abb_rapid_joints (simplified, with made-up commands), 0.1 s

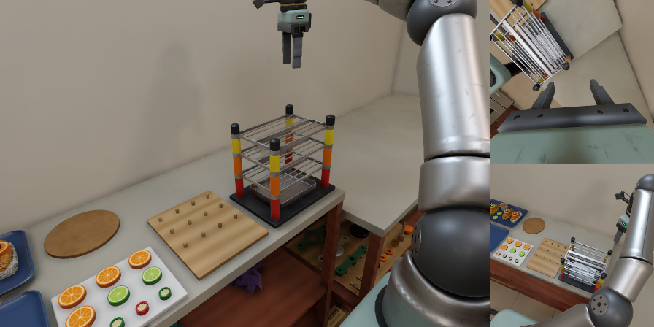R joints 61 45 83 60 -47 106 -57, 545 -231 339, 0 0 -100, 87 -50 0, 70. Torso joints 484. Base. Camera 0 391 471, 69 -55 -47, -65 -76 -5
MoveAbsJ [61.1,45.1,83.0,60.5,-46.7,105.8,-57.2], v10, fine, tool0;
g_MoveTo 69.7;
Set_torso [484.4];
Set_base [0.0,0.0,0.0];

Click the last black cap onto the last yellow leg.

Stop;
